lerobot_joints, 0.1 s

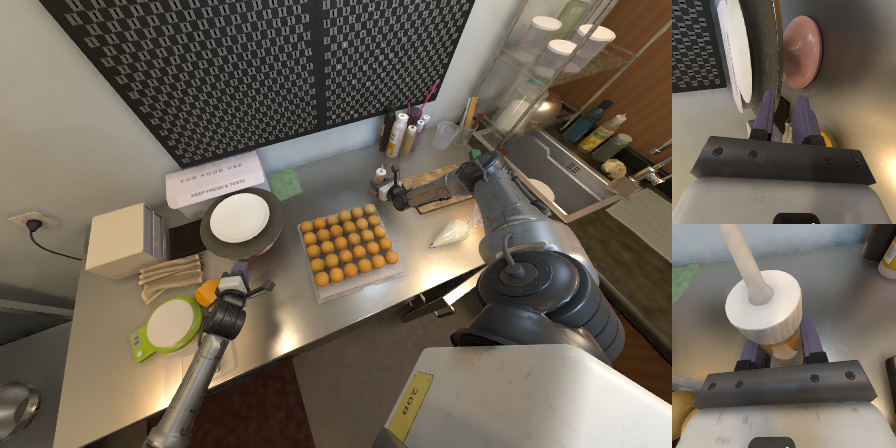R joints 32 67 -92 65 -63 -42 -12, 451 -666 884, 89 -33 -32, -34 -94 0, 36. L joints 43 22 -76 89 9 -29 134, 559 -44 973, 63 -62 -47, -34 33 -88, 24. Torso joints 509. Base. Head -52 61. Camera 200 -52 1641, 30 -39 -87, -79 -61 0
{"right_j1.pos": 32.5, "right_j2.pos": 67.1, "right_j3.pos": -92.3, "right_j4.pos": 65.3, "right_j5.pos": -62.6, "right_j6.pos": -42.4, "right_j7.pos": -12.3, "right_grip.pos": 38, "left_j1.pos": 43.1, "left_j2.pos": 21.5, "left_j3.pos": -76.1, "left_j4.pos": 89.1, "left_j5.pos": 8.6, "left_j6.pos": -28.7, "left_j7.pos": 134.5, "left_grip.pos": 25, "t1.pos": 509.2, "forward.pos": 0.0, "left.pos": 0.0, "turn_left.pos": 0.0, "pan.pos": -52.1, "tilt.pos": 60.6}

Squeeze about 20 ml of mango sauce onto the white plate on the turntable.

{"right_j1.pos": 32.5, "right_j2.pos": 67.1, "right_j3.pos": -92.3, "right_j4.pos": 65.3, "right_j5.pos": -62.6, "right_j6.pos": -42.4, "right_j7.pos": -12.3, "right_grip.pos": 38, "left_j1.pos": 43.1, "left_j2.pos": 21.5, "left_j3.pos": -76.1, "left_j4.pos": 89.1, "left_j5.pos": 8.6, "left_j6.pos": -28.7, "left_j7.pos": 134.5, "left_grip.pos": 25, "t1.pos": 509.2, "forward.pos": 0.0, "left.pos": 0.0, "turn_left.pos": 0.0, "pan.pos": -52.0, "tilt.pos": 60.6}
